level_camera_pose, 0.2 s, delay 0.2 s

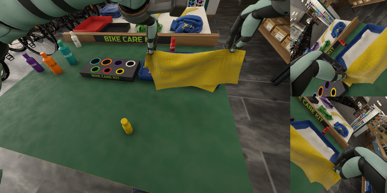R 200 161 251, -1 100 0, 22 0 98, 0, tips 15 42 101, 20 54 105, 3 51 104. L 3 175 308, 0 100 0, -22 0 -98, 0, tips 14 -33 106, 20 -41 105, 6 -41 107. Base. Camera 359, -7 79 61, 100 9 0
R550540313499600500522500598000t500500500i500500500m500500500 L501544327500600500478500402000t500500500i500500500m500500500 B500500500

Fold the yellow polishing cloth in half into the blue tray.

R550540311499600500522501598000t502519489i497482493m500491496 L501543326500600500478500402000t501477490i496514493m498509495
